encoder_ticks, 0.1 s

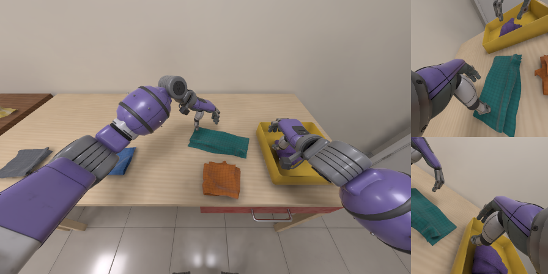R joints 29 55 -15 136 10 -62 51, 496 -241 929, 45 1 -90, 90 1 45, 44, tips 15 17 124, 21 76 125, 4 76 125, -12 77 122. L joints 85 17 -50 73 66 -68 -25, 606 -5 890, 2 -3 -100, -45 89 -4, 74, tips 15 -2 125, 21 -92 126, 4 -92 125, -13 -92 122. Torso joints 413. Base. Head 0 48. Camera 172 0 1291, 67 0 -74, 0 -100 0
2383,2672,1876,3592,2160,1346,2630,44,15,17,124,21,76,125,4,76,125,-12,77,122,3014,2246,1479,2882,2804,1270,1763,74,15,-2,125,21,-92,126,4,-92,125,-13,-92,122,413,0,0,2048,2049,2594

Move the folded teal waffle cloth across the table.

2383,2673,1876,3592,2160,1347,2630,44,15,17,124,21,76,125,4,77,125,-12,77,122,3032,2211,1474,2812,2857,1250,1645,80,15,1,125,21,-94,126,4,-94,125,-13,-95,122,413,0,0,2048,2049,2594
